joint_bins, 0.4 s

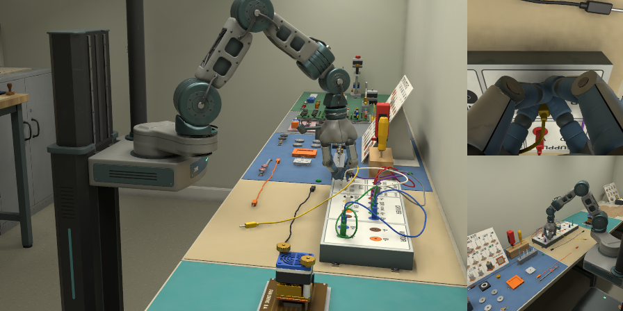R joints 32 -57 25 110 3 40 -23, 566 63 73, 10 0 -99, 70 71 7, 0, tips 0 -1 154, 11 0 158, 0 14 156, -19 0 157. Torso joints 556. Base. Camera 617 -1551 525, -21 95 -24, 98 22 1

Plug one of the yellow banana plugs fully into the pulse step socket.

128 128 130 128 128 126 128 0 128 129 128 127 128 127 128 128 128 128 128 128 128 128 128 128
